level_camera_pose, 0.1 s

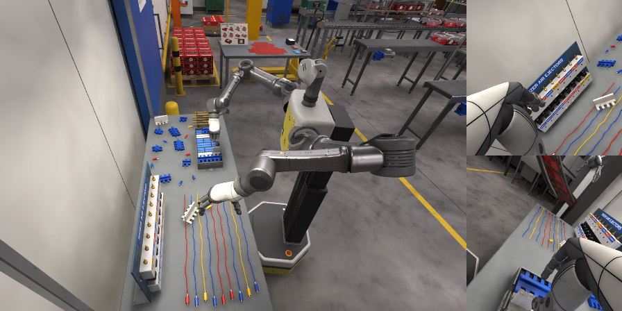R -57 918 1119, 2 100 -9, 4 -9 -100, 18, tips 15 27 134, 16 74 135, 7 48 76, -11 43 71. L -6 663 452, 0 100 0, 100 0 -8, 104, tips 9 10 133, 25 -112 135, 6 -113 135, -11 -113 131. Base. Camera 1066, 4 68 74, 100 -5 0
R486730530502600491504491400018t500500500i500500500m500500500r500500500 L498666363500600500600500492104t500500500i500500500m500500500r500500500 B500500500

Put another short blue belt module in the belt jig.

R486730530502600491504491401018i501500500m500500501 L499666363 B500501504
